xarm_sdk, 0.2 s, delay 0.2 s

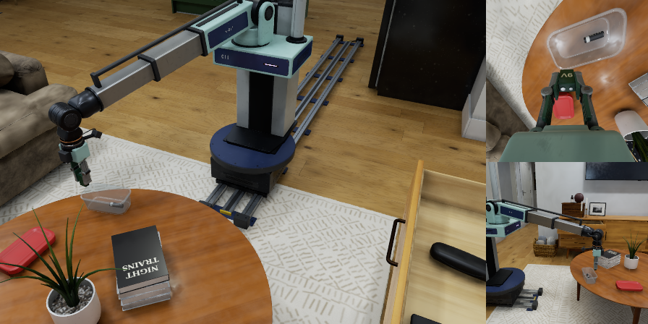R 851 -237 536, 1 0 -100, 5 100 0, 25. Camera 1545 657 1333, -74 -34 -59, -42 91 1
arm.set_servo_cartesian([850.8, -236.8, 535.9, -179.9, 0.3, 177.1])
arm.set_gripper_position(220)

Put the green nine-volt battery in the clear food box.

arm.set_servo_cartesian([821.4, -224.7, 527.9, -180.0, 0.3, 177.6])
arm.set_gripper_position(0)
